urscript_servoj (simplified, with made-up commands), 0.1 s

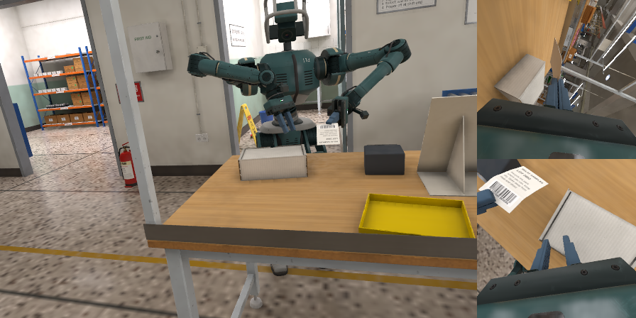R joints 112 45 -116 115 -97 53 -137, 483 -129 151, 36 24 -90, 50 -86 -3, 26. L joints 102 36 -129 115 -30 -34 -134, 522 14 160, 67 -69 -25, 27 -9 96, 0. Torso joints 351. Base. Camera 1681 -420 414, -96 7 -28, 10 99 -11
right: servoj([1.9549, 0.7830, -2.0278, 2.0120, -1.6891, 0.9310, -2.3888])
right: rq_move(195)
left: servoj([1.7823, 0.6262, -2.2554, 2.0085, -0.5225, -0.5880, -2.3458])
left: rq_move(255)
set_torso([0.351])
set_base([0.000, 0.000, 0.0000])

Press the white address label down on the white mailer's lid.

right: servoj([1.9663, 0.8683, -2.0313, 1.9512, -1.6302, 0.9320, -2.5466])
left: servoj([1.7887, 0.4360, -2.2442, 2.0072, -0.3502, -0.7545, -2.3964])
set_torso([0.350])
set_base([0.000, 0.000, -0.0003])
